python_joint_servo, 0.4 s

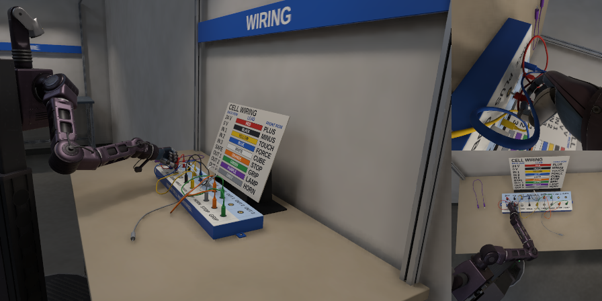R joints -44 33 38 119 11 -29 -33, 307 -522 77, 31 -83 -47, 94 35 0, 2, tips 15 28 90, 16 48 92, 6 38 52, -8 37 46, -18 35 42. Torso joints 691. Base. Camera -818 -1207 481, 89 38 -25, 40 -92 3
arm.servo_j([-0.773, 0.573, 0.666, 2.076, 0.200, -0.503, -0.576])
arm.gripper.move(0.002)
arm.move_thumb(0.015, 0.028, 0.090)
arm.move_index(0.016, 0.048, 0.092)
arm.move_middle(0.006, 0.038, 0.052)
arm.move_ring(-0.008, 0.037, 0.046)
arm.move_little(-0.018, 0.035, 0.042)
torso.move(0.691)
base.move(0.000, 0.000, 0.000)

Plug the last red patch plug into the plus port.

arm.servo_j([-0.770, 0.570, 0.661, 2.068, 0.197, -0.495, -0.578])
arm.gripper.move(0.000)
arm.move_thumb(0.016, 0.037, 0.087)
arm.move_index(0.017, 0.039, 0.087)
arm.move_ring(-0.009, 0.037, 0.046)
